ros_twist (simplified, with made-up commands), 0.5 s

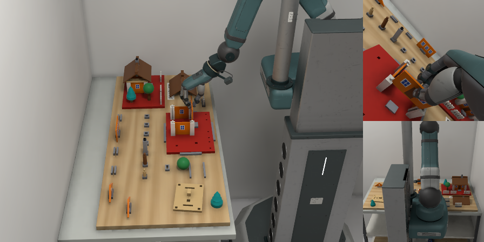R 26 461 129, 3 7 -100, -8 99 7, 1, tips 15 38 124, 23 54 125, 7 52 126. Base. Camera -1422 546 1118, 81 -3 -59, -4 -100 -1

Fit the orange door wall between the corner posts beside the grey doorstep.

twist: {linear: {x: 0.002, y: 0.001, z: -0.092}, angular: {x: 0.00, y: 0.00, z: 0.00}}
gripper: {position: 0.000}
thumb: {thumb_x: 0.000, thumb_y: 0.000, thumb_z: 0.000}
index: {index_x: 0.000, index_y: 0.000, index_z: 0.000}
middle: {middle_x: -0.001, middle_y: -0.002, middle_z: -0.001}
cmd_vel: {linear: {x: 0.000, y: 0.000}, angular: {z: 0.000}}
